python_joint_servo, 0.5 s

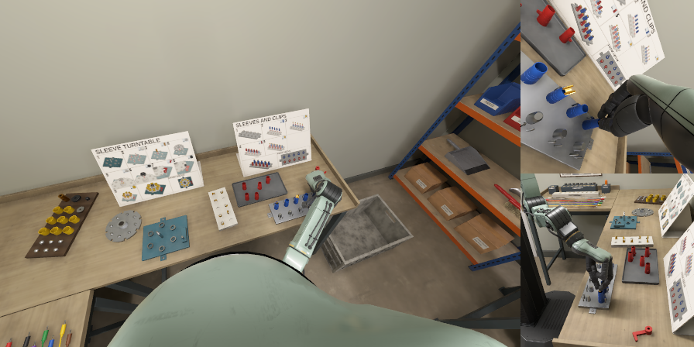R joints 50 15 91 19 -63 -57, 526 -436 84, 6 -37 -93, 100 -3 8, 0, tips 20 46 149, 31 62 150, 8 61 151, -13 50 74. Torso joints 761. Base. Head -17 52. Camera 102 -22 884, 59 -18 -79, -29 -96 0
arm.servo_j([0.869, 0.253, 1.582, 0.333, -1.099, -0.988])
arm.gripper.move(0.000)
arm.move_thumb(0.020, 0.046, 0.149)
arm.move_index(0.031, 0.062, 0.150)
arm.move_middle(0.008, 0.061, 0.151)
arm.move_ring(-0.013, 0.050, 0.074)
torso.move(0.761)
base.move(0.000, 0.000, 0.000)
head.move(-0.298, 0.908)

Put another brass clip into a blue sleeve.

arm.servo_j([0.894, 0.296, 1.526, 0.394, -1.158, -0.970])
arm.move_thumb(0.019, 0.051, 0.148)
arm.move_index(0.031, 0.061, 0.149)
arm.move_middle(0.008, 0.058, 0.149)
arm.move_ring(-0.013, 0.050, 0.075)
